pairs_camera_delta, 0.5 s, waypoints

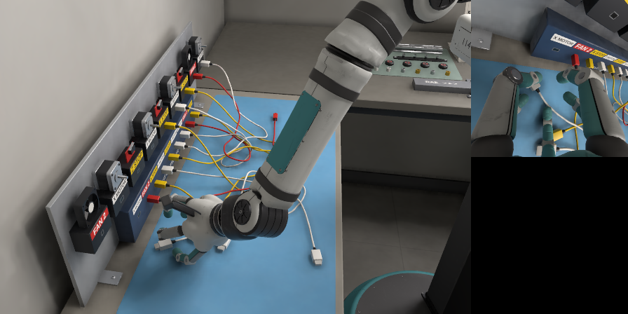R -116 142 897, -62 20 76, 74 -18 65, 59, tips 0 -32 147, 30 -10 147, 20 26 146, -31 36 149, -46 -13 149. Camera 688, -1 -81 -59

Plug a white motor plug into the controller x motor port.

position x=-25 y=-18 z=+5 rotation rx=-1.5 ry=-0.1 rz=-2.6 grip=-9 thumb thumb_x=+0 thumb_y=-1 thumb_z=+0 index index_x=+0 index_y=+0 index_z=+0 middle middle_x=+0 middle_y=+0 middle_z=+0 ring ring_x=+12 ring_y=-9 ring_z=-2 little little_x=+15 little_y=+3 little_z=-3
